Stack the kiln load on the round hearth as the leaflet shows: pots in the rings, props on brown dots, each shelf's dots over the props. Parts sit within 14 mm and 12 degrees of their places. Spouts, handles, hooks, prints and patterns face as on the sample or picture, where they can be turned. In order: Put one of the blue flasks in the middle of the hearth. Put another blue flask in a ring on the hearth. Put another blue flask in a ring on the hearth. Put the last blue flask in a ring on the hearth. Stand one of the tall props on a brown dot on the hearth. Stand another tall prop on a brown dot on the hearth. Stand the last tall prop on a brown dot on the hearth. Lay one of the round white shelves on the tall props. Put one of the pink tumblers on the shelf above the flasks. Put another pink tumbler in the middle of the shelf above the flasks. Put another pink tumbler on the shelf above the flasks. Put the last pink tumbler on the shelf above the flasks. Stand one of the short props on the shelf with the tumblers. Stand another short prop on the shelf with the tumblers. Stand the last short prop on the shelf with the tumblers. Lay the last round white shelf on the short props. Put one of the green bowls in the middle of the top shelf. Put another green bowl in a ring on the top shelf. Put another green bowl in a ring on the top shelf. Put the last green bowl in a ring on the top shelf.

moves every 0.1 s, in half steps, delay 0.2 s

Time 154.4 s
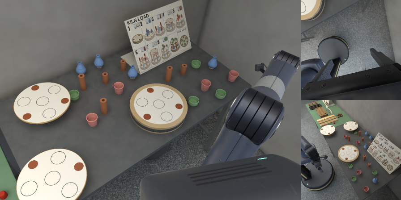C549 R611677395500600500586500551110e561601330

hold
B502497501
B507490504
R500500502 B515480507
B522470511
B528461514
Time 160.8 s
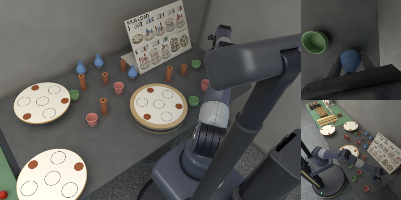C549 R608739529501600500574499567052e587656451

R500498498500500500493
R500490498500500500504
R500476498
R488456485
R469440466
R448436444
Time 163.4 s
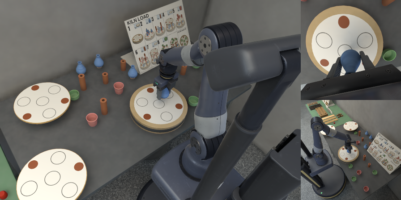C549 R529719446501600501574499568052e554601392

R495508495
hold
hold
hold
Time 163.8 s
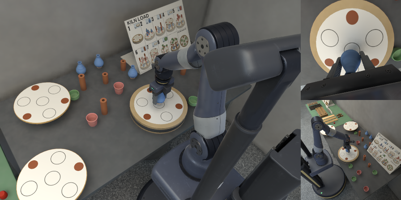C549 R526722443500600500574500568052e552601392

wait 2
R502500502
R503502504
hold
R500498500
hold
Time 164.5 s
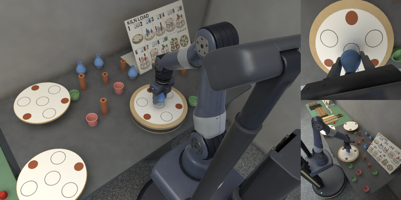C549 R526722443500600500574500568052e552601393

R500500500
R502508500
R502516502
R500520502
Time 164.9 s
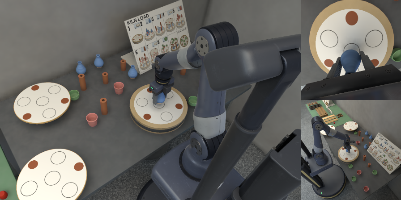C549 R526722444500600501574499568052e552601393

R500518502
R502514502
R502508502500498500518
hold
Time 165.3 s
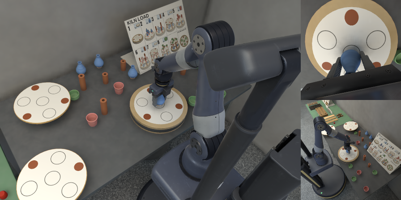C549 R526727444500600500574500568052e550603396

R500500500
hold
R500496500
R500478500
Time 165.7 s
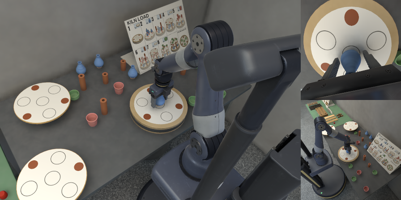C549 R526727444500600500573500568070e550603397

R502456500
R502426498
R496406503500500502506
R473414524503500504500
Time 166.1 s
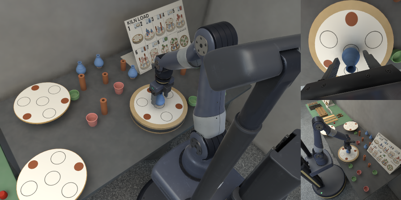C549 R526723444500600500573499568070e552602394

R448438547507502505500
R426466564509500509500
R415486572511500511500
R413498576511500511500
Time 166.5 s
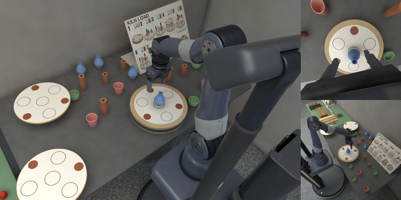C549 R518704451497600504574499568076e555599386

R411502576514500512500
R411504576514500512500
R411506576514500512500
R412510578514500512500
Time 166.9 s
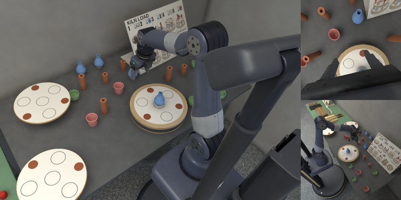C549 R499703467489599513573499568076e546604397

R413512576514500512500
R415514574512500513500
R415514574514500512500
R413518576514500512500
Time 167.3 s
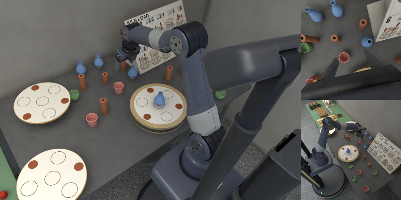C549 R479705484481596522574499568076e536612408

R415522576514500514500
R419526571514500512500
R426528564511500511500
R448528547509500509500
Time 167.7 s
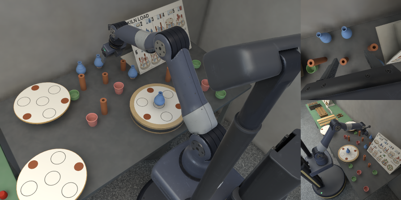C549 R462709499474592530574499568076e525624419

R472524530
R488512514
hold
hold
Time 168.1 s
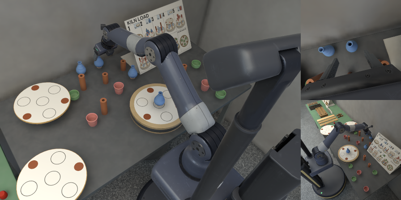C549 R450715510469588535574499568076e518636426

hold
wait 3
R504496499
hold
hold
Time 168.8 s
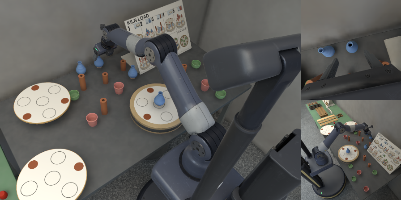C549 R450716510469588535574499568076e518637427

hold
R497516504
R490538513
R479562525
R474578530
